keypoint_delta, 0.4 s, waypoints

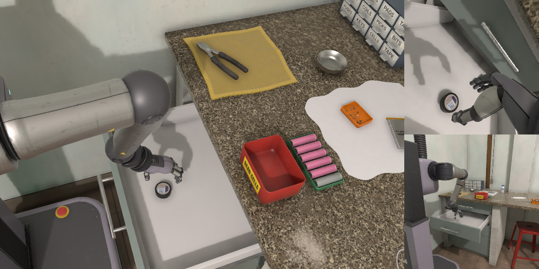R -51 910 517, 0 100 0, 98 0 19, 67, tips 13 -1 104, 18 79 106, 3 79 105, -11 80 103. Camera 1524, 5 81 59, 100 -7 0

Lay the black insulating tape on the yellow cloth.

R500575500504501502496500500t500500500i500500500m500500500r500500500
